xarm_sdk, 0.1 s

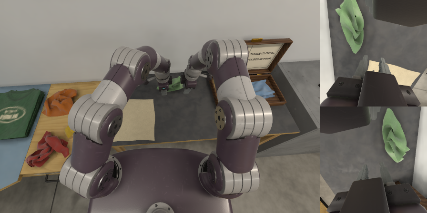R 531 -148 122, 11 6 -99, 99 7 11, 35. L 520 -22 123, 12 -6 -99, -99 -8 -11, 35. Base. Head 0 60. Camera 11 -2 830, 49 0 -87, 0 -100 0
right.set_servo_cartesian([531.4, -148.3, 122.4, 173.6, -3.0, 94.5])
right.set_gripper_position(321)
left.set_servo_cartesian([520.3, -21.8, 122.9, -173.5, -4.0, -85.8])
left.set_gripper_position(320)
base.move(0.0, 0.0, 0.0)
head.move(0.0, 60.2)

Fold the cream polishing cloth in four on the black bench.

right.set_servo_cartesian([531.3, -147.9, 122.5, 173.6, -3.0, 94.5])
left.set_servo_cartesian([520.2, -21.5, 123.0, -173.5, -4.1, -85.8])
base.move(-1.0, 5.3, 0.0)
